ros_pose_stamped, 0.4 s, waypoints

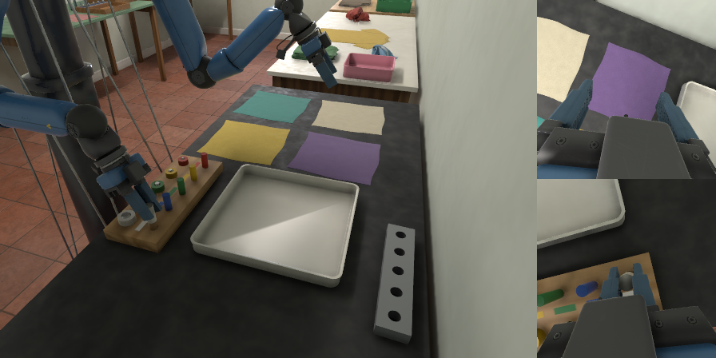R 276 -227 82, 50 -4 -87, -8 -100 0, 20. L 570 291 250, 57 10 -82, 17 -98 0, 92. Base. Camera 711 -716 594, -25 78 -58, 95 31 0
right_pose: {position: {x: 0.2761, y: -0.2266, z: 0.0815}, orientation: {x: 0.965, y: -0.037, z: 0.258, w: 0.010}}
right_gripper: {position: 0.0199}
left_pose: {position: {x: 0.5695, y: 0.2909, z: 0.2501}, orientation: {x: -0.950, y: -0.083, z: -0.301, w: 0.026}}
left_gripper: {position: 0.0920}
base: {forward: 0.0000, left: 0.0000, turn_left: 0.000}

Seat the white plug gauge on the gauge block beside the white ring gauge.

right_pose: {position: {x: 0.2760, y: -0.2264, z: 0.0747}, orientation: {x: 0.965, y: -0.037, z: 0.259, w: 0.010}}
right_gripper: {position: 0.0000}
left_pose: {position: {x: 0.5695, y: 0.2910, z: 0.2498}, orientation: {x: -0.950, y: -0.083, z: -0.301, w: 0.026}}
base: {forward: -0.0001, left: -0.0001, turn_left: 0.000}
